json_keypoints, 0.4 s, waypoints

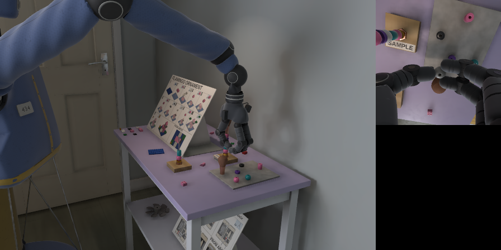R 887 -27 83, 0 0 -100, 66 -75 0, 6, tips 0 -16 158, 15 13 160, -15 13 160. Base. Camera 821 -1088 508, -8 95 -30, 100 9 0
{"arm": {"points": [886.7, -27.1, 202.8, 878.0, -17.1, 82.8, 895.2, -36.5, 82.8], "thumb": [0.0, -15.7, 158.3], "index": [15.2, 12.7, 159.9], "middle": [-15.2, 12.7, 159.8]}, "base": [0.0, 0.0, 0.000]}

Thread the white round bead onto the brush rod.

{"arm": {"points": [803.2, -19.1, 248.1, 797.7, -10.1, 128.1, 807.1, -27.8, 128.0], "thumb": [0.0, -10.7, 156.3], "index": [15.2, 9.1, 158.1], "middle": [-15.2, 9.1, 158.0]}, "base": [0.1, 0.4, 0.000]}
